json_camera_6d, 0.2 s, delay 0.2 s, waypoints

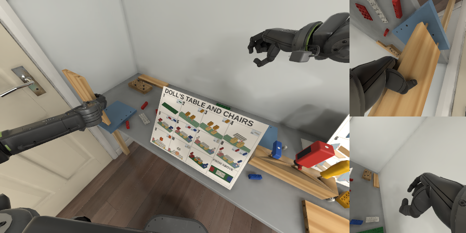R 241 -184 394, -19 24 95, -34 -93 17, 11, tips 15 23 90, 14 56 92, 5 37 62, -8 34 56, -18 33 50. L -401 -76 610, -80 -42 42, -50 9 -86, 16, tips 21 -29 103, 18 -64 106, 7 -49 104, -11 -38 95, -21 -39 91. Base. Camera 1344, 0 -68 -73
{"right": {"position": [0.241, -0.184, 0.394], "rotation": [-0.923, 0.288, -0.256, -0.336, -0.927, 0.167], "gripper": 0.011, "thumb": [0.015, 0.023, 0.090], "index": [0.014, 0.056, 0.092], "middle": [0.005, 0.037, 0.062], "ring": [-0.008, 0.034, 0.056], "little": [-0.018, 0.033, 0.050]}, "left": {"position": [-0.401, -0.076, 0.610], "rotation": [-0.330, 0.901, 0.281, -0.495, 0.089, -0.864], "gripper": 0.016, "thumb": [0.021, -0.029, 0.103], "index": [0.018, -0.064, 0.106], "middle": [0.007, -0.049, 0.104], "ring": [-0.011, -0.038, 0.095], "little": [-0.021, -0.039, 0.091]}, "base": [0.000, 0.000, 0.000]}

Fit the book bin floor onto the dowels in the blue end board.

{"right": {"position": [0.241, -0.183, 0.394], "rotation": [-0.923, 0.285, -0.259, -0.335, -0.927, 0.172], "gripper": 0.011, "thumb": [0.015, 0.023, 0.091], "index": [0.014, 0.056, 0.092], "middle": [0.005, 0.037, 0.062], "ring": [-0.009, 0.034, 0.054], "little": [-0.017, 0.033, 0.049]}, "left": {"position": [-0.401, -0.071, 0.613], "rotation": [-0.330, 0.901, 0.283, -0.495, 0.090, -0.864], "gripper": 0.000, "thumb": [0.013, -0.048, 0.095], "index": [0.018, -0.064, 0.106], "middle": [0.004, -0.038, 0.099], "ring": [-0.009, -0.034, 0.093], "little": [-0.022, -0.039, 0.091]}, "base": [0.000, 0.000, 0.000]}
